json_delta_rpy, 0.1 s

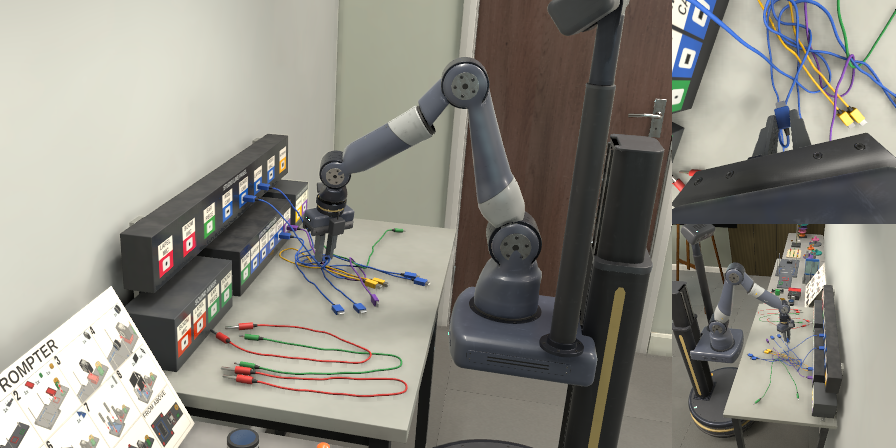R 490 16 88, 13 -13 -98, -68 -73 1, 19. Base. Camera 92 1609 758, 21 -92 -34, -97 -24 3

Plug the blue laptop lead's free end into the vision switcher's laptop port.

{"arm": {"position": {"x": 13.4, "y": 0.5, "z": -3.4}, "rotation": {"roll": -0.9, "pitch": -1.2, "yaw": 8.2}, "grip": 0.00}}
